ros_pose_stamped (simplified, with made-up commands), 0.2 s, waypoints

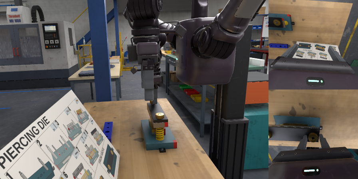R 265 13 141, 0 0 -100, 14 -99 0, 43. L 337 408 296, 0 -1 -100, 3 100 -1, 110. Base. Camera 395 928 431, -5 -97 -25, -100 6 -4
right_pose: {position: {x: 0.2645, y: 0.0129, z: 0.1406}, orientation: {x: 0.998, y: 0.069, z: 0.000, w: 0.001}}
right_gripper: {position: 0.0430}
left_pose: {position: {x: 0.3373, y: 0.4081, z: 0.2964}, orientation: {x: 0.017, y: 1.000, z: -0.003, w: 0.002}}
left_gripper: {position: 0.1100}
base: {forward: 0.0000, left: 0.0000, turn_left: 0.000}

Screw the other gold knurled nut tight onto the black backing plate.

right_pose: {position: {x: 0.2642, y: 0.0134, z: 0.1405}, orientation: {x: 0.854, y: 0.519, z: -0.001, w: 0.000}}
left_pose: {position: {x: 0.3371, y: 0.4075, z: 0.2967}, orientation: {x: 0.013, y: 1.000, z: -0.002, w: 0.002}}
base: {forward: -0.0005, left: 0.0002, turn_left: 0.000}
